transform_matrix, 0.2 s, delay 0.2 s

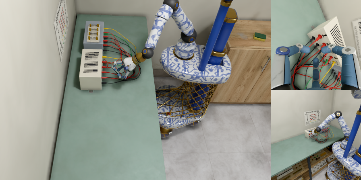R 532 333 148, 74 10 -67, 44 -82 37, 33, tips 0 -25 133, 21 12 133, -21 12 133. Base. Camera 420 1543 1397, -1 -65 -76, -99 -7 7
matrix: 0.510 0.442 0.738 0.532 0.565 -0.819 0.099 0.333 0.648 0.367 -0.668 0.148; gripper: 0.033; thumb: 0.000 -0.025 0.133; index: 0.021 0.012 0.133; middle: -0.021 0.012 0.133
base: 0.000 0.000 0.000

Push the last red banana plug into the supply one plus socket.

matrix: 0.553 0.457 0.696 0.452 0.568 -0.819 0.087 0.323 0.610 0.347 -0.713 0.197; gripper: 0.059; thumb: 0.000 -0.037 0.139; index: 0.032 0.019 0.140; middle: -0.032 0.019 0.140
